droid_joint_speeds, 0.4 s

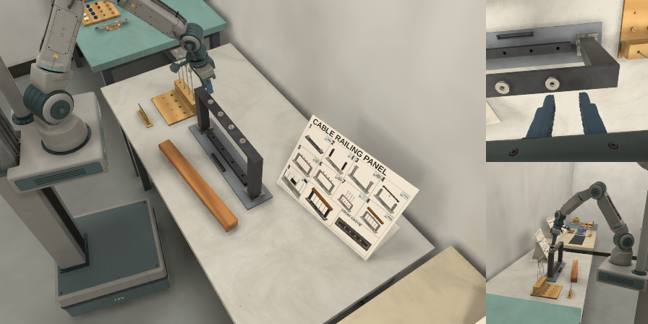R joints -34 30 -40 108 32 42 -37, 572 30 274, 17 4 -99, -23 97 0, 29. Torso joints 603. Base. Camera 350 -1079 1220, 19 60 -77, 95 -31 0

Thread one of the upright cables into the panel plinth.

[-0.48, 0.11, -0.05, -0.24, -0.15, 0.33, 0.63, 0.69, 0.000, 0.000, 0.000, 0.000]
